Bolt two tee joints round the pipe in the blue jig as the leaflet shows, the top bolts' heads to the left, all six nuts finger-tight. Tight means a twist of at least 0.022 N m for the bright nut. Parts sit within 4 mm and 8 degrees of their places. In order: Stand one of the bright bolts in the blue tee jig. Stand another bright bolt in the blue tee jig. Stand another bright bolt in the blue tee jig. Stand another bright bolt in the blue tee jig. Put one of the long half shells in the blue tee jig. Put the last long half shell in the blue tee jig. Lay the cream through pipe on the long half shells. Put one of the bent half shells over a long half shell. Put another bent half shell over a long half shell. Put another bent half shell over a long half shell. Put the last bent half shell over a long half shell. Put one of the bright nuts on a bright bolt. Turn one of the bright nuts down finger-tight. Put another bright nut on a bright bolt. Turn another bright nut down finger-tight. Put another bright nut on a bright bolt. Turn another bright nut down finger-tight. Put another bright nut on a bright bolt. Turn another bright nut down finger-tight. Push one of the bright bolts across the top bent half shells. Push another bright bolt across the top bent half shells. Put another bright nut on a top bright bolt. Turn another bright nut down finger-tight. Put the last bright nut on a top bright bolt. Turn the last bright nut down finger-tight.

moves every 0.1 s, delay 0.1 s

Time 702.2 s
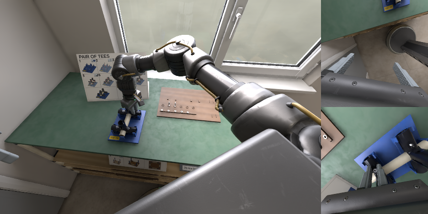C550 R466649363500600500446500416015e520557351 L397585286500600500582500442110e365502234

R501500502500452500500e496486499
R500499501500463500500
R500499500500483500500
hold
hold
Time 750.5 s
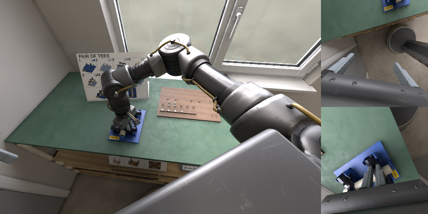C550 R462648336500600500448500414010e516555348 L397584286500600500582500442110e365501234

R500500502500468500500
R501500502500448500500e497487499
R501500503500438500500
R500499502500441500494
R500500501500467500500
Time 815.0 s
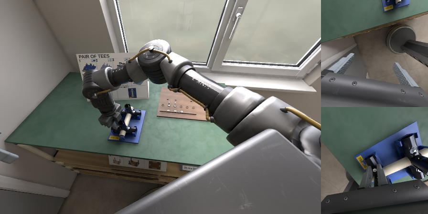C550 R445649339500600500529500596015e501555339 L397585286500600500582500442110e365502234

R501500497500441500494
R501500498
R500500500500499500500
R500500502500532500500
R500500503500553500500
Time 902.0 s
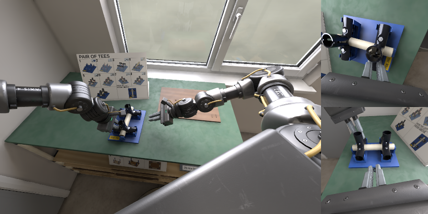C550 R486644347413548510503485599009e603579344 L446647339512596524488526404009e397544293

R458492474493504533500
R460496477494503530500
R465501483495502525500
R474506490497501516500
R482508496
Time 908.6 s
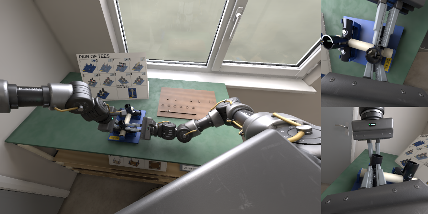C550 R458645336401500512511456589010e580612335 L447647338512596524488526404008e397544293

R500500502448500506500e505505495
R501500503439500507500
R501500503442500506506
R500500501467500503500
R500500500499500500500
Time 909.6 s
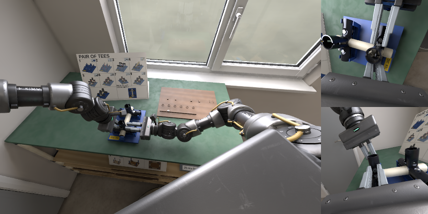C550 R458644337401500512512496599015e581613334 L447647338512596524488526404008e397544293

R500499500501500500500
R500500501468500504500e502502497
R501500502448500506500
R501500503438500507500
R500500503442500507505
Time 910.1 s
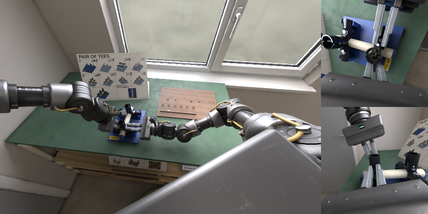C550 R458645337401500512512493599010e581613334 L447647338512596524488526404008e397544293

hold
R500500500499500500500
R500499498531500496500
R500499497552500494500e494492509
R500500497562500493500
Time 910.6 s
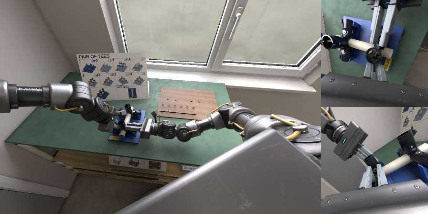C550 R458645337401500512511527595015e582615332 L447647338512596524488526404008e397544293

R500501498558500493494
hold
R499499499501500500500
R500499501469500504500
R500499502448500506500e505505494
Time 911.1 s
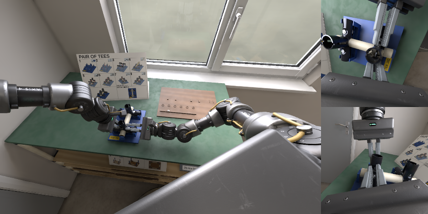C550 R458645336401500512511457590011e580612335 L447647338512596524488526404008e397544293

R500500503438500507500
R500501502441500507505
hold
R500500500499500500500
R500499499532501496500
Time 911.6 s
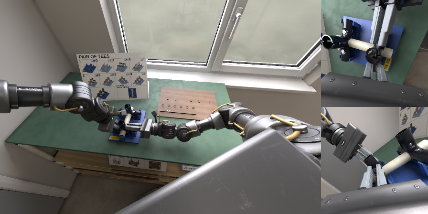C550 R458645337401500512511541590012e583615332 L447648338512596524488526404008e397544293

R500499498553500494500e494492509
R499500497561500493500
R499500498558500493495
R500501498532500496500
R500499500501500500500
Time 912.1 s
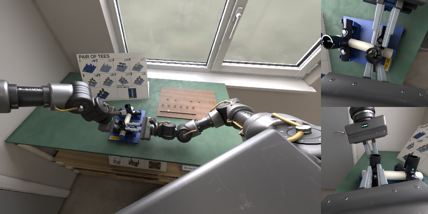C550 R458645336401500512511465593015e580612335 L447648338512596524488526404008e397544293

R500500501469500504500
R500499502448500506500e504505495
R501500503438500507500
R501500503441500507504
R501500501467500504500
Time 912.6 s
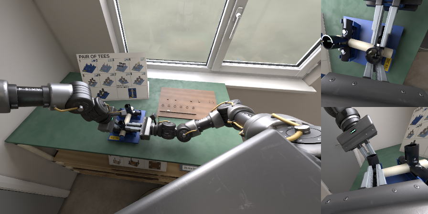C550 R458645337401500512512515598011e582614333 L447647338512596524488526404008e397544293

R501500500499500500500
R500499498532500496500
R499499498552500494500e494493509
R499500497562500493500
R500501497559500493494
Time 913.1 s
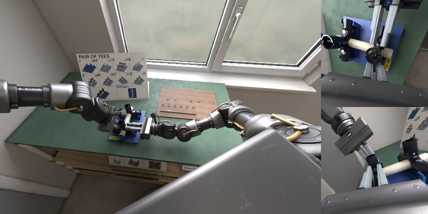C550 R458645337401500512512517598015e582614334 L447647338512596524488526404008e397544293

R500500498533500496500
R500499500505500500500
R500500500493500501500
hold
hold
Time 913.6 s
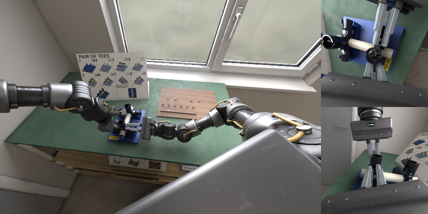C550 R458644336401500512511461591011e580612335 L447647338512596524488526404008e397544293

hold
hold
R500500501475500503500e501501498
R500500503450500506500
R500500503437500507500
R500501502442500507504
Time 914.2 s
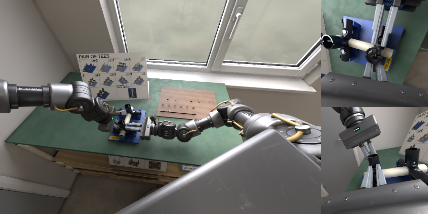C550 R458645337401500512512494599010e581613334 L447647338512596525488526404008e397544293

R500500501468501504500
R500500500499500500500
R499499499531500496500e496494507
R500500498552500494500
R499500497562500493500
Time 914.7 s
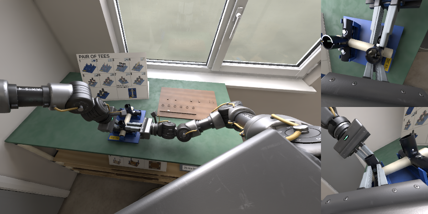C550 R458645337401500512512517598014e582614333 L447647338512596524488526404008e397544293

R500500497558500493495
R499499498532500496500
R500499500501500500500
R500499501469500504497e501502498
R500500502448500506500
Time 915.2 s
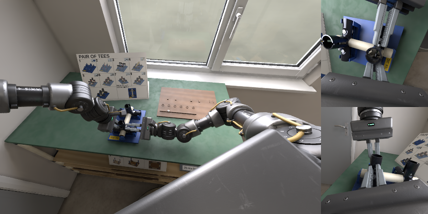C550 R458645336401500512511465593010e580612335 L447647338512596524488526404008e397544293

R500500503438500507500
R500500503441500507506
R500500501468500504500
R500500500499500500500
R500500498531500496500
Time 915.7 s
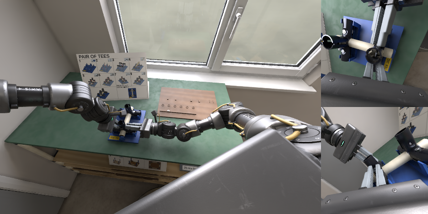C550 R458645337401500512511543590009e582615332 L447647338512596524488526404008e397544293

R499499498552500494500e493493508
R499500497562500493500
R500500497558500494494
hold
R500499500501500500500
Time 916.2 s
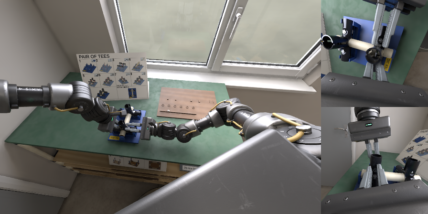C550 R458645336401500512511459591015e580613335 L447647338512596524488526404008e397544293

R500500502469500503500e502502498
R500500503449500506500
R500500503438500507500
R500501502441500507505
R500500501
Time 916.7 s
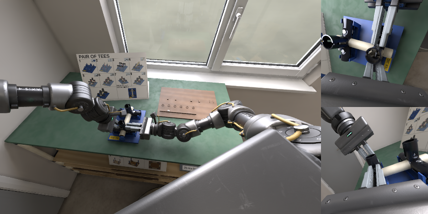C550 R458645337401500512511526596010e582614333 L447647338512596525488526404008e397544293

R500500500499500500500
R500499499531500496500e496494507
R500499498552500494500
R499500497562500493500
R499501497559500493494
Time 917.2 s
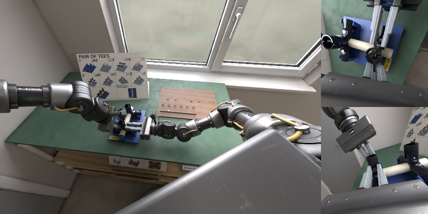C550 R458645337401500512512496599015e581613334 L447647338512596524488526404008e397544293

R500500498533500496500
R500499500501500500500e498498502
R500499501468500504500e502502498
R500500502448500506500
R501500503438500507500
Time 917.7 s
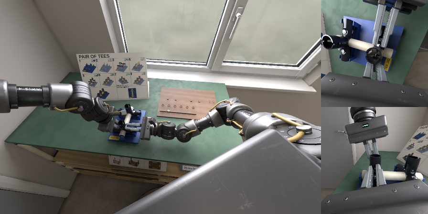C550 R458645337401500512512483598010e580612335 L447647338512596524488526404008e397544293

R501500503442500507505
hold
R500500500499501500500
R500499498531501496500e496494506
R500499497552500494500
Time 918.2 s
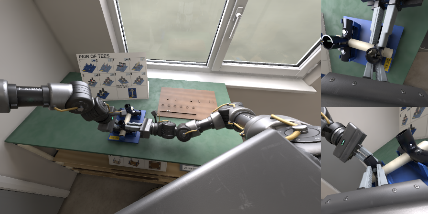C550 R458645337401500512512535593015e582615332 L447647338512596524488526404008e397544293

R499500497562500493500
R499501497559500493494
R500501498533500496500
R500500500501500500500
R500500502468500504500
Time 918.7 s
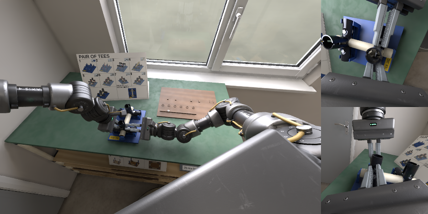C550 R458645336401500512511457590010e580612335 L447647338512596524488526404008e397544293

R500499503448500506500e505504495
R501500503438500507500
R500500503441500507505
R500500501468500504500
R500500500499500500500
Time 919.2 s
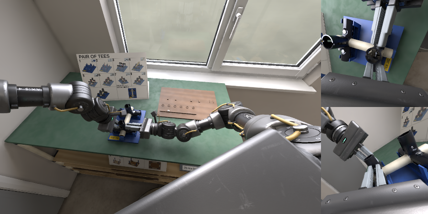C550 R458645337401500512511535593009e582615332 L447647338512596525488526404008e397544293

R500500499531500496500
R500499498552500494500e494492509
R499499497562500493500
R499500497558500493495
hold
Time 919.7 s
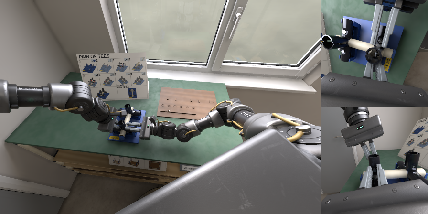C550 R458645337401500512512474596014e581613334 L447647338512596524488526404008e397544293

R500500499500500500500
R501500501468500504500
R501500502448500506497e505505494
R501500503439500507500
R501500503441500507505
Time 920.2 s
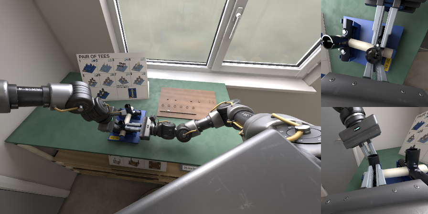C550 R458645337401500512512504599009e581613334 L447648338512596524488526404008e397544293

R501500501467500504500
R500500500500500500500
R500499498531500496500
R499499498552500494500e494493509
R499500497562500493500
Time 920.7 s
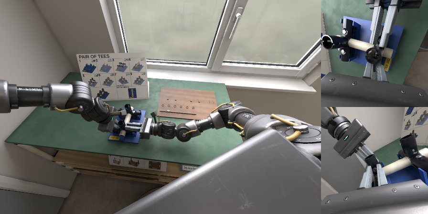C550 R458645337401500512512518598014e582614332 L447648338512596524488526404008e397544293

R499501497559500493495
R500500498533500496500
R500499500500500500500
R500500502468500504500e502502497
R500500502448500506497
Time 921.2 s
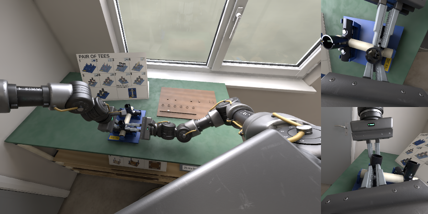C550 R458644336401500512511465593010e580612335 L447647338512596524488526404008e397544293

R501500503438500507500
R501501502441500507506
R500501501467501504500
R500500500499501500500
R500498499532500496500e496494507
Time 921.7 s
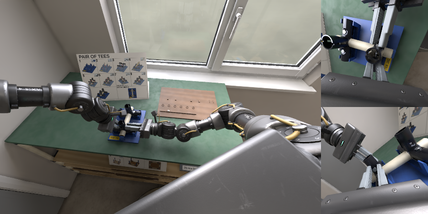C550 R458645337401500512511543590015e582615332 L447647338512596524488526404008e397544293

R500499498548500494500
R500500498537500496500
R500500499517500498500
hold
hold
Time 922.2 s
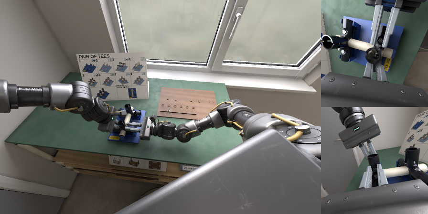C550 R458645337401500512512494599015e581613334 L447647338512596524488526404008e397544293

hold
R500501498524500497500
R499501497543499495494
R499500498530499497500
R500499500500500500500
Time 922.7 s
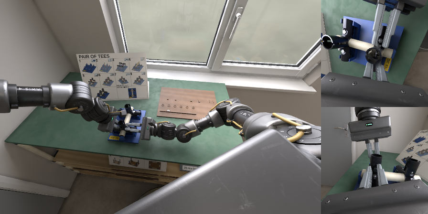C550 R458645336401500512511459590015e580612335 L447647338512596524488526404008e397544293

R501500501469500504500e502502498
R501500502448500506500
R500500503438500507500
R500500503442500506505
R500500501467500504500
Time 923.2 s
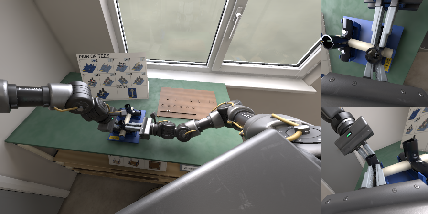C550 R458645337401500512512516598010e581614333 L447647338512596524488526404008e397544293

R500500500499500500500
R500500498532500497500
R500499497552500494500e494493508
R500500497562500493500
R499500498558500493494
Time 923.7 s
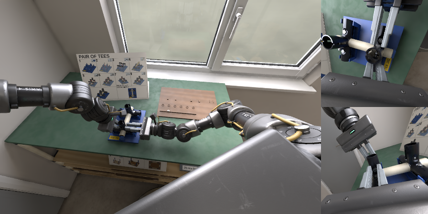C550 R458645337401500512512506599015e581614333 L447647338512596524488526404008e397544293

R499501499533500496500
R500499500501500500500
R500499501469500504500
R500499502448500506500e504505494
R500499503438500507500
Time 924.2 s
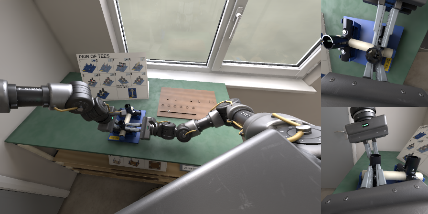C550 R458645337401500512512482598010e580613335 L447647338512596524488526404008e397544293

R500500503441501507504
R500500501468501504500
R500500500499500500500
R500499498531500497500
R500500498552500494500e494492509
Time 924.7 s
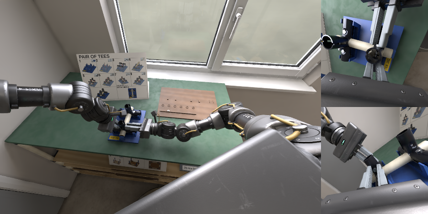C550 R458645337401500512511540591014e582615332 L447647338512596524488526404008e397544293

R500500496563500493500
R499500498559500493495
hold
R500500500501500500500
R500500501468500504500
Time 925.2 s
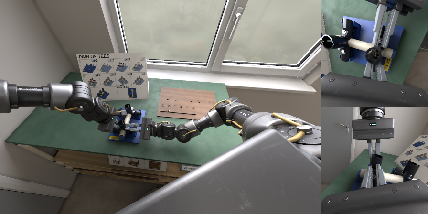C550 R458645336401500512511457590011e580612335 L447647338512596524488526404008e397544293

R500500502448500506500e505505495
R500500503438500507500
R500500503441500507504
R500500501468500504500
R500500500500500500500
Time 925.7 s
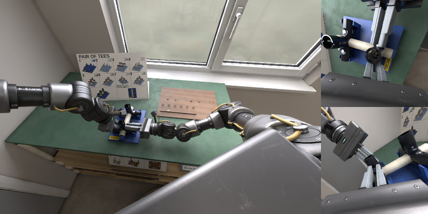C550 R458645337401500512511542590011e582615332 L447647338512596524488526404008e397544293

R500499498532500496500
R500499497551500494500
R500500497562500493500e492491510
R500501497558500493494
R499500499
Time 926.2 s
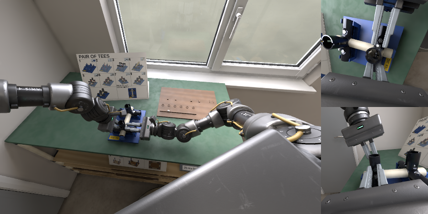C550 R458645336401500512512475596015e581613334 L447647338512596524488526404008e397544293

R499500500501500500500
R500499501469500504500
R500499502448500506500
R500500503439500507500
R500500503441500507505e505506493
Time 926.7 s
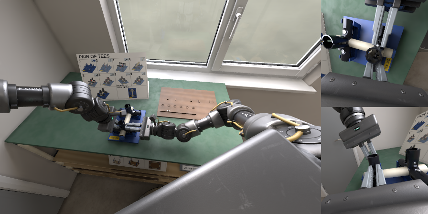C550 R458645337401500512512504599009e581613334 L447647338512596524488526404008e397544293

R500500501467500504500
R500500500499500500500
R500500498532500496500
R500499498552500494500
R500500497562500493500
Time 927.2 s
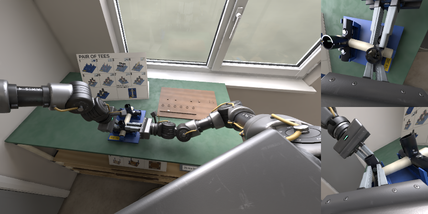C550 R458645337401500512512517598014e582614333 L447647338512596524488526404008e397544293

R499501497558500493495e492493508
hold
R499499500501500500500
R500499501469500504497
R500499502448500507500
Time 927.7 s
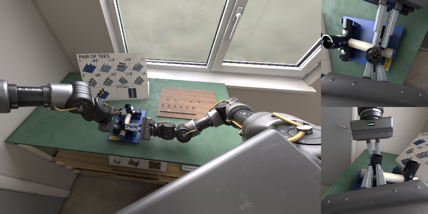C550 R458645336401500512511460591010e580612335 L447647338512596524488526404008e397544293

R500500503438500507500
R500500503441500507506e505506493
hold
R500500500500500500500
R500500498532500496500
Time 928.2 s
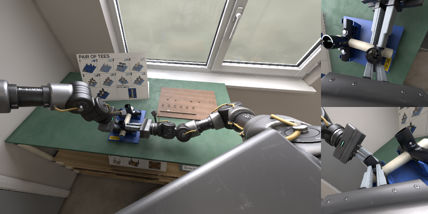C550 R458645337401500512511543589012e582615332 L447647339512596525488526404008e397544293

R500500497552500494500
R500499497562500493500
R499500497559500493494e492492509
R499500499533500496500
R500500500501500500500
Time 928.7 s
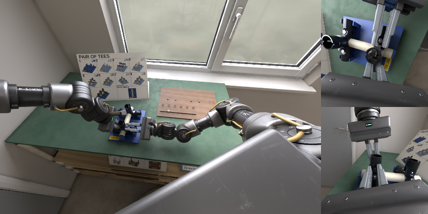C550 R457645336401500512511459590015e580612335 L447648338512596524488526404008e397544293

R500499502468500504500
R500500502448500506500
R501500503439500507500
R501501502441500507505e505507493
R501500501467500504500
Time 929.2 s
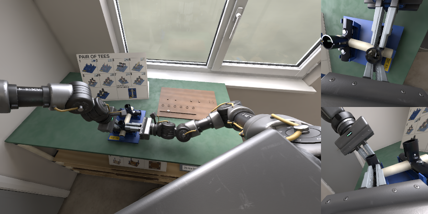C550 R458645337401500512511526596010e581614333 L447648338512596525488526404008e397544293

R500500500499500500500
R500499499531500496500
R500499497552500494500
R500500497562500493500
R499500497559500493494
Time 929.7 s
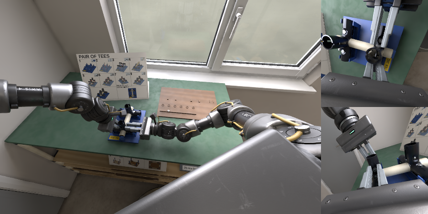C550 R458645337401500512512496599015e581613334 L447647338512596524488526404008e397544293

R499500499533500496500
R499499500501500500500
R500500501468500504500e501503497
R500500502448500506500
R500500503438500507500
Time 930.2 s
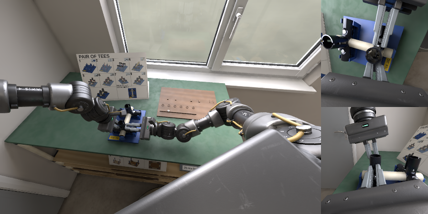C550 R458645337401500512512483598009e580613335 L447647338512596524488526404008e397544293

R500501503441501507500
R500500502460501504500
R500500501483500502500
hold
hold
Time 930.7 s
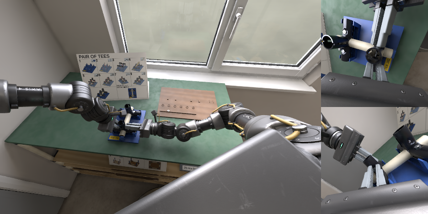C550 R458645338401500512511549587009e582615332 L447647339512596525488526404008e397544293

hold
R500500500507500499505
R500500499516501498500
R500500498535501496500e496494507
R500499497552500494500
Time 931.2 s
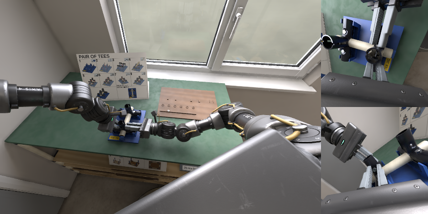C550 R458645338401500512511540591014e582615332 L447647338512596524488526404008e397544293

R499499498562500493500
R499500497558500493495
R499501498533500496500
R500500500500500500500
R500500501468500504500
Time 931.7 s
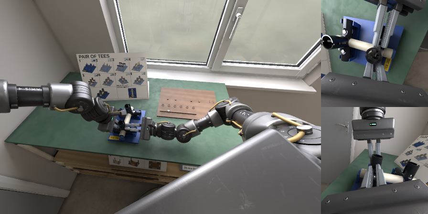C550 R457645336401500512511457590010e579612335 L447647338512596524488526404008e397544293

R500499502448500506497
R500500503439500507500e506505493
R500500503442500507505
R500500502467500504500
R501500500499500500500
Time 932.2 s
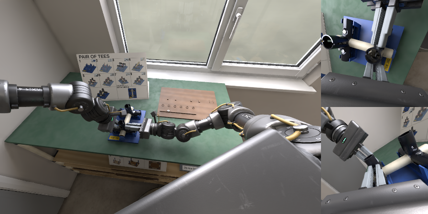C550 R458645337401500512511542590009e582615332 L447648339512596525488526404008e397544293

R501499498531500496500
R500500497552500494500
R499500497562500493500e492492510
R499501497559500493495
R499500499533500496500
